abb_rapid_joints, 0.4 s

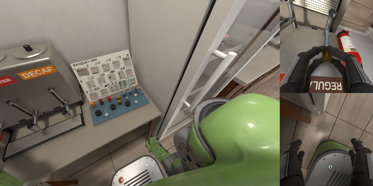R joints 0 -22 23 39 154 50 -31, 224 -234 322, -3 -15 -99, -89 -45 9, 126, tips 18 -74 147, 18 74 147, -18 74 147, -18 -74 147. L joints 39 37 63 34 64 -139 -53, 581 553 1044, 44 14 -89, -31 95 0, 2, tips 19 8 146, 18 -10 147, -18 -10 146, -18 13 147. Torso joints 562. Base. Head -26 50. Camera 101 -32 1404, 58 -28 -77, -43 -90 0
T_ROB_R: MoveAbsJ [-0.1,-21.7,23.2,39.5,154.3,50.3,-31.0], vmax, fine, tool0;
T_ROB_R: g_MoveTo 126.1;
T_ROB_R: Set_thumb [18.4,-73.9,146.6];
T_ROB_R: Set_index [18.4,73.8,146.7];
T_ROB_R: Set_middle [-18.4,73.8,146.7];
T_ROB_R: Set_ring [-18.4,-73.7,146.7];
T_ROB_L: MoveAbsJ [39.4,37.5,63.2,33.6,63.6,-139.0,-52.6], vmax, fine, tool0;
T_ROB_L: g_MoveTo 1.6;
T_ROB_L: Set_thumb [19.4,8.1,146.0];
T_ROB_L: Set_index [18.4,-9.5,146.8];
T_ROB_L: Set_middle [-18.4,-10.3,146.3];
T_ROB_L: Set_ring [-18.4,13.2,146.5];
Set_torso [562.0];
Set_base [0.0,0.0,0.0];
Set_head [-25.6,50.2];

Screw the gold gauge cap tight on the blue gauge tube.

T_ROB_R: Set_thumb [18.4,-73.8,146.7];
T_ROB_R: Set_index [18.4,73.6,146.7];
T_ROB_R: Set_middle [-18.4,73.6,146.7];
T_ROB_R: Set_ring [-18.4,-73.6,146.7];
T_ROB_L: MoveAbsJ [43.6,45.1,56.9,28.1,77.5,-142.3,-71.8], vmax, fine, tool0;
T_ROB_L: g_MoveTo 0.3;
T_ROB_L: Set_thumb [18.1,-4.5,140.3];
T_ROB_L: Set_index [18.4,11.5,135.8];
T_ROB_L: Set_middle [-18.4,8.1,137.6];
T_ROB_L: Set_ring [-18.4,-6.4,137.8];
Set_base [0.0,0.2,0.0];
